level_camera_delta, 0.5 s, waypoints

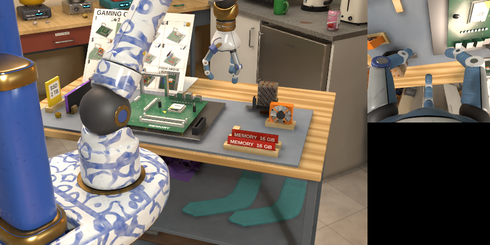R 124 493 1399, 2 100 6, -53 -4 85, 75, tips 0 -45 147, 39 23 146, -39 23 147. Base. Camera 638, -1 43 90, 100 2 0

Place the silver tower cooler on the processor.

R609497513520427478501i500500500m500500500 B500500500
